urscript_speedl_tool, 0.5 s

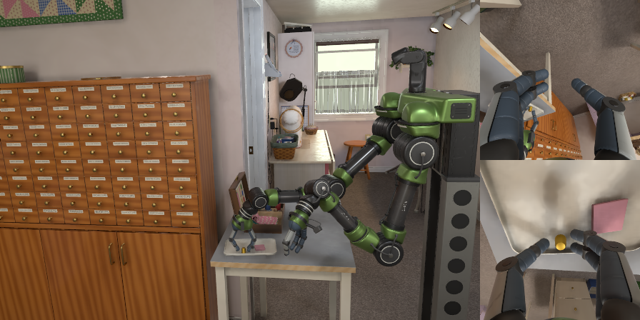R -17 768 1591, 0 100 0, 100 0 1, 32, tips 0 -25 145, 12 24 146, -12 23 146. L 156 644 1305, -25 97 4, -62 -13 -77, 35, tips 0 27 145, 12 -25 146, -12 -25 147. Base. Camera 1595, -1 23 97, 100 4 0

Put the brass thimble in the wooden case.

speedl(in_tool([-0.001, -0.001, 0.001, 0.00, 0.00, 0.00]), a=5) # right
rq_move(208) # right
set_thumb([0.000, 0.011, 0.000]) # right
set_index([0.000, -0.009, 0.000]) # right
set_middle([0.000, -0.007, 0.000]) # right
speedl(in_tool([0.000, 0.000, 0.000, 0.00, 0.00, 0.00]), a=5) # left
rq_move(184) # left
set_thumb([0.000, 0.000, 0.000]) # left
set_index([0.000, 0.000, 0.000]) # left
set_middle([0.000, 0.000, 0.000]) # left
set_base([0.000, 0.000, 0.000])
